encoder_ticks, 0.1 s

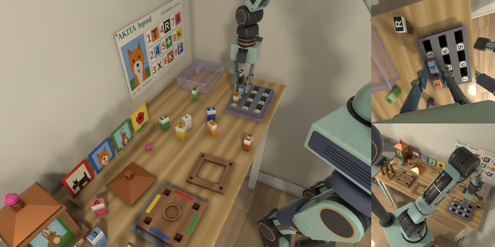R joints -4 40 -3 110 4 30 59, 489 13 67, 0 0 -100, -87 -49 1, 32. Torso joints 405. Base. Camera -118 617 642, 65 -35 -68, -53 -85 -6
1999,2503,2011,3303,2091,2390,2724,32,405,0,0,2048

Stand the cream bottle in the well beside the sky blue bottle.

1998,2495,2010,3305,2091,2395,2725,32,405,0,0,2048
